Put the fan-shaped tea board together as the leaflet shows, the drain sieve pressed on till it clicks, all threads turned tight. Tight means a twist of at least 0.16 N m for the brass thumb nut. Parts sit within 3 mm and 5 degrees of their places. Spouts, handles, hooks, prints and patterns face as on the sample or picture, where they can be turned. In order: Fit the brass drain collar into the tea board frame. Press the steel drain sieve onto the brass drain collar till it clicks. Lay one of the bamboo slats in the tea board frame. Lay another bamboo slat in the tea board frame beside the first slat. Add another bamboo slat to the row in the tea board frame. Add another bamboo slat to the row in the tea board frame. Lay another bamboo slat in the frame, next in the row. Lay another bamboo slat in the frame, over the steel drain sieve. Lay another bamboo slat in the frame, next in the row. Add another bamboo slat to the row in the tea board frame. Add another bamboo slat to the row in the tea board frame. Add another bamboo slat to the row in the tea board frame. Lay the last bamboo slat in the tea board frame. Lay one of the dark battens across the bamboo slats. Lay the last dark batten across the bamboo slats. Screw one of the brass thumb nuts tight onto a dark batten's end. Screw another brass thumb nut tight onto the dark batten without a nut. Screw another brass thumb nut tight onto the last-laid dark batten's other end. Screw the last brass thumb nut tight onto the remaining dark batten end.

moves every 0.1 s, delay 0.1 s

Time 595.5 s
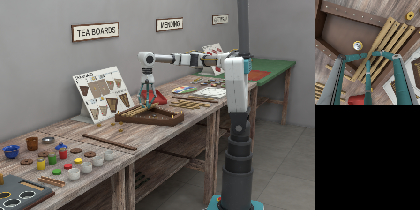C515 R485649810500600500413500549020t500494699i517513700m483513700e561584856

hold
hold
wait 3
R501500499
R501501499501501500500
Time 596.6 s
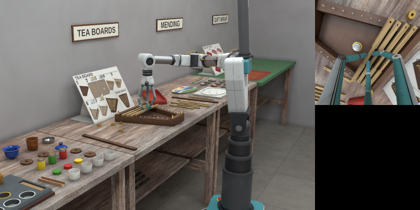C515 R485652810500600500413500550020t500494699i517513700m483513700e561585856

R501504499
R501505499
hold
R500502499
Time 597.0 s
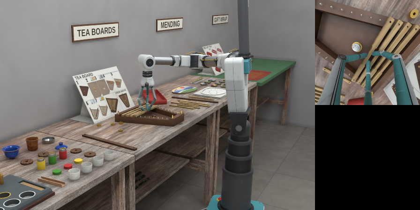C515 R485653810500600500413500550020t500494699i517513700m483514700e561586856

hold
hold
hold
R500499499t500500501i500498500m500498500
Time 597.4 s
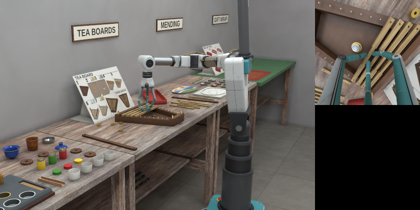C515 R485654810500600500413500550020t500494699i517513700m483513700e561586855

Rt500501500i500501500m500501500
Rt500500499i501501500m499501500
R500499499t500499499i502501500m498501500
Rt500498500i503501500m497501500
